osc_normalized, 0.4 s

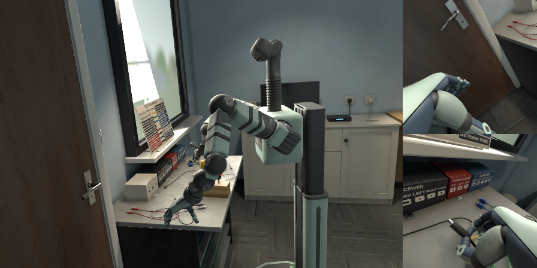R 461 -445 101, 47 10 -88, 11 -99 -6, 0, tips 15 30 90, 16 45 91, 6 38 53, -9 36 47. L 482 381 191, -3 -17 -99, -99 17 0, 81, tips 13 10 103, 18 -89 104, 3 -90 105, -11 -90 102. Base. Camera 385 1309 739, 0 -97 -25, -100 2 -8

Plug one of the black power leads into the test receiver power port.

[0.219, -0.401, -0.187, 0.020, 0.013, -0.498, 1.00, 0.000, 0.000, 0.000, 0.000, 0.000, 0.000, 0.000, 0.000, 0.000, 0.000, 0.006, 0.001, 0.000, 0.000, 0.000, 0.000, 0.000, 0.000, -1.00, 0.000, 0.000, 0.000, 0.000, 0.000, 0.000, 0.000, 0.000, 0.000, 0.000, 0.000, 0.000, 0.000, 0.000, 0.000]
